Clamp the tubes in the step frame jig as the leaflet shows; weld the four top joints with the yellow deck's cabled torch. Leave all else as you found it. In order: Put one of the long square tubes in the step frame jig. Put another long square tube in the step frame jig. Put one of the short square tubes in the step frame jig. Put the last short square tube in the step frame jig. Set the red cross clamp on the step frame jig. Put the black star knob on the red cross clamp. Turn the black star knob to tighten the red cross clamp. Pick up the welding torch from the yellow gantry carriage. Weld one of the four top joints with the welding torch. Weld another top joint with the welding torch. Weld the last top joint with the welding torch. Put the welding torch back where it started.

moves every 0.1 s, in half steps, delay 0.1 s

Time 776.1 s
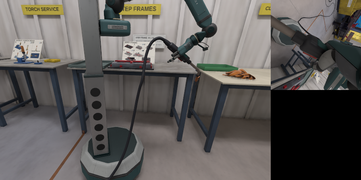C521 R563519464455549575431535436019t515531622i526599627m505533591e546415460

R501448508e502458507
R501446508e502456507
R502446510e502456507
R505444509e504456508
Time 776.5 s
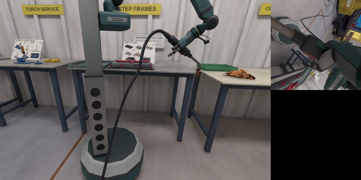C521 R562508463456548575431535437020t515531622i526599627m505533590e546405459

R504446511e504458508
R502448510e504458508
R501452511e505462509
R504458511e506466508
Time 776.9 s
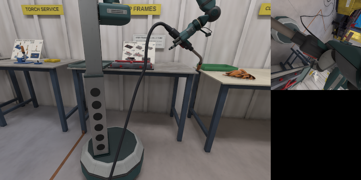C521 R562499463456548575431536437020t515531622i526599627m505533590e546395459

R504464511e505474509
R503472513
R501480511
R501484511e501496508
